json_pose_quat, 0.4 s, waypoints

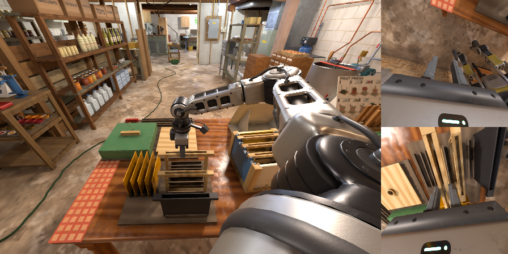R 414 -339 219, 0 0 -100, -71 70 0, 21. L 410 191 329, 0 0 -100, -63 -77 0, 34. Base. Head -46 36. Camera 101 -63 646, 57 -58 -58, -72 -70 0
{"right": {"position": [0.414, -0.339, 0.219], "rotation": [0.002, -0.386, 0.923, 0.001], "gripper": 0.021}, "left": {"position": [0.410, 0.191, 0.329], "rotation": [0.001, 0.942, -0.337, 0.001], "gripper": 0.034}, "base": [0.000, 0.000, 0.000], "head": [-0.800, 0.620]}

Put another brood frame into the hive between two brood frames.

{"right": {"position": [0.357, -0.417, 0.323], "rotation": [-0.001, -0.396, 0.918, 0.000], "gripper": 0.000}}
